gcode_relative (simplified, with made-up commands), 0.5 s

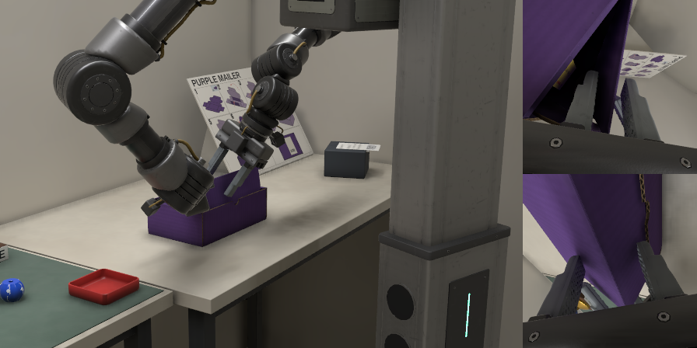R 353 153 113, 31 45 -84, -86 -25 -45, 53. L 366 211 108, 78 -55 -30, 40 7 92, 24. Base. Camera -969 1044 540, 77 -58 -25, -60 -80 0

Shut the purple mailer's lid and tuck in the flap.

T1 G91 G1 X-4.6 Y-1.1 Z-4.7 A-1.6 B5.5 C0.0 S51.7
T2 G91 G1 X-52.1 Y38.0 Z22.9 A-0.2 B2.3 C0.5 S24.2
